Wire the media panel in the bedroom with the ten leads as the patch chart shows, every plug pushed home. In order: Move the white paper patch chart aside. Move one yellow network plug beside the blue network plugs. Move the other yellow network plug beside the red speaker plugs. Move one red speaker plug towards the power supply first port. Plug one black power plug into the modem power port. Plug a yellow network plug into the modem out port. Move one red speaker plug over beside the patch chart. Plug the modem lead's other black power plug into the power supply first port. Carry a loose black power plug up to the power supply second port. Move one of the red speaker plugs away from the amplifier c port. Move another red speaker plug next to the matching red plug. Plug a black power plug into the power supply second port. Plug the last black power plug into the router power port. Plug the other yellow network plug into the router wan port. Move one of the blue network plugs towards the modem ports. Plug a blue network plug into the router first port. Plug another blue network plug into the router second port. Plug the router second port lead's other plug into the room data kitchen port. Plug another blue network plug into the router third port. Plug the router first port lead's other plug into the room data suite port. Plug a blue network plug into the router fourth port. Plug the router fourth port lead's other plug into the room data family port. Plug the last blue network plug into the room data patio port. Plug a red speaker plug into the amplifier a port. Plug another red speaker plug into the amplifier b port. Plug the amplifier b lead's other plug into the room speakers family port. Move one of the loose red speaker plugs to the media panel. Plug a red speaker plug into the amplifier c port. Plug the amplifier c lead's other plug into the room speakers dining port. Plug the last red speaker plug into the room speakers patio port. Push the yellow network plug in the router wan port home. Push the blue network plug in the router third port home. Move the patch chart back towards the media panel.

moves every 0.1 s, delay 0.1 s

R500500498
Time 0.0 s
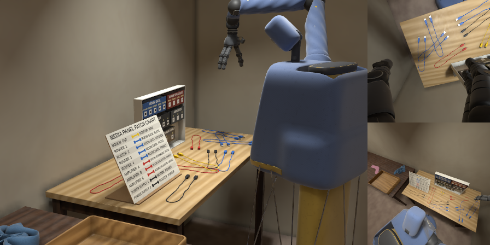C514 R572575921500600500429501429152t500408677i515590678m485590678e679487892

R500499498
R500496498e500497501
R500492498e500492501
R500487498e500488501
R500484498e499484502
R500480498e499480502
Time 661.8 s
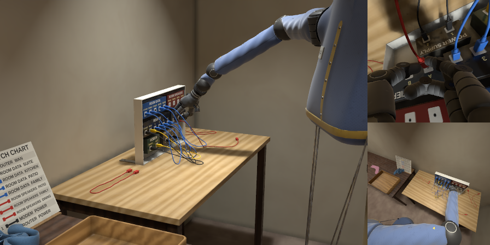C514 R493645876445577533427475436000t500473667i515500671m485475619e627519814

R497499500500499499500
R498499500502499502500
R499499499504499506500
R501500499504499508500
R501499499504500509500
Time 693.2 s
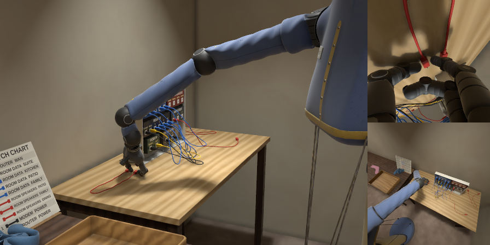C514 R443683773497577564426455551000t500473669i515512678m485475619e526554754

R501501499t500498496
Rt500499500
R501500498t500499503
R500501499t500501503
Rt500501503
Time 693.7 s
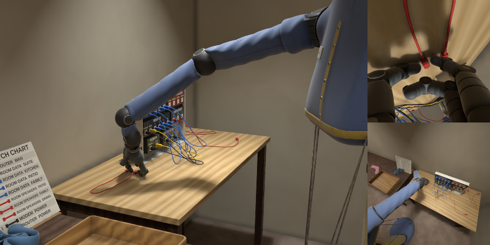C514 R443683773497577564426455550000t500473667i515512678m485475619e526555754

Rt500502501
Rt500501500
Rt500500498
Rt500499496i500494497
Rt500497496i500481490
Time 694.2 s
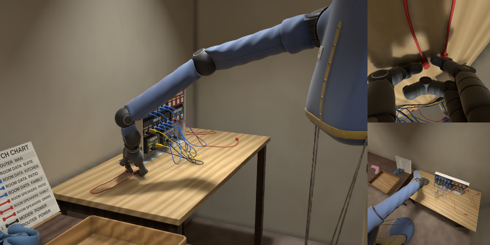C514 R443684773497577564426455551000t500476666i515512678m485475619e526555754

Rt500497496i500476487
Rt500497501i500477486
Rt500501503i500478485
Rt500506504i500478484
Rt500511504
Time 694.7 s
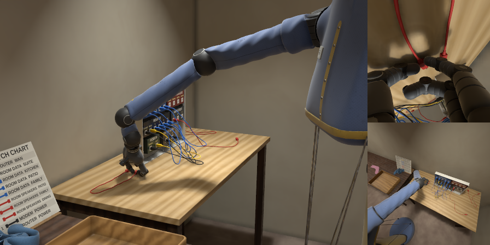C514 R443683773497577564426455551000t500471664i515499671m485475619e526555754

Rt500516502
Rt500518499i500478484
R501503501501500500500t500519496
hold
hold
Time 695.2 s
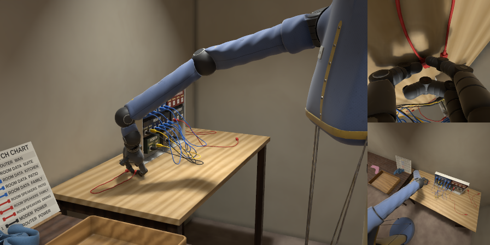C514 R443683772497577563426456551000t500476669i515502672m485475619e526555754

R501500500
R501492499501497499500
R501482498501494498500e500487506
R501469496502491497500e502478512
R501460494502488496500e504473516
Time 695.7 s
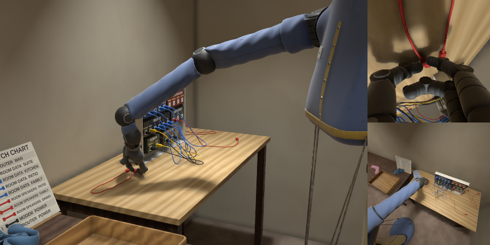C514 R443678772495577564422457546000t500477670i515503673m485475619e527549757

R502452492503484495500e507468520
R503445491503482495500
R506443489504479497500
R509445487504478499500
R511448487504477500500
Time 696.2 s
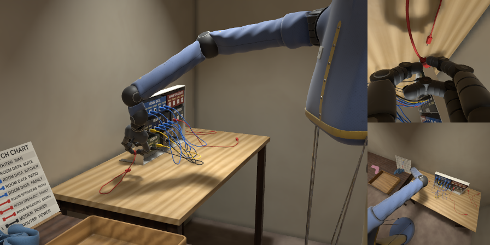C514 R444655768481574564410461519000t500477670i515503673m485475619e532535768

R512449487503477501500e535469535
R512450487503477502500
R512449487504477502500
R512447487504477502500
R513444488504477502500e556479537
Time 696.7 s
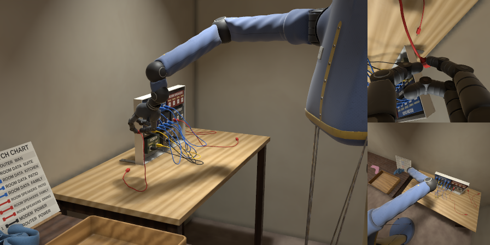C514 R449628761454570555411459479000t500477670i515503673m485475619e551520787

R513443489503479503500e559481534
R513442490503481504500e560486531
R513443491503483505500e560492528
R512442493503485505500
R512442494502487505500
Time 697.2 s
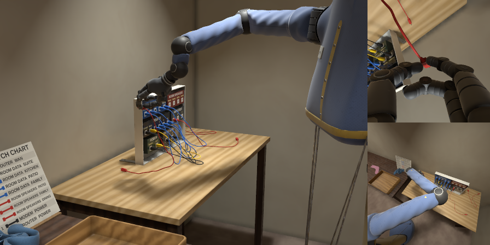C514 R455599755434564539427457447000t500477670i515503673m485475619e579511803

R512442494502488505500
R512441495502488505500
R512441495502488505500
R512442494502488506500
R512442494503488506500
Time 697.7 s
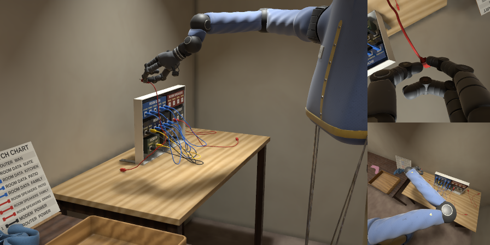C514 R461565752420556524446454429000t500477670i515503673m485475619e607511812

R514443495503489505500
R515442496502490505500
R519444497501491504500
R523445499501493503500
R527447501501496503500
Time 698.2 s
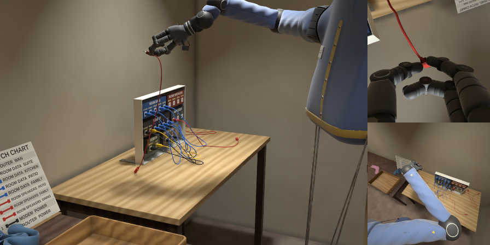C514 R468538750413548512463453420000t500477670i515503673m485475619e620512814

R529449502501498502500e521506501
R528455503500499502500e516506501
R526461502500500501500e512504501
R522469502e509502500
R518473502e507501500
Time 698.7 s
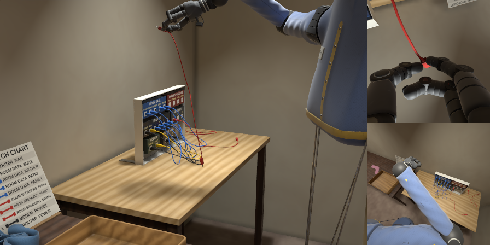C514 R483512752411545508469453418000t500477670i515503673m485475619e629513814

R514480501500501500500e506503501
R511484500
R508488499
R507491499501500500500
hold
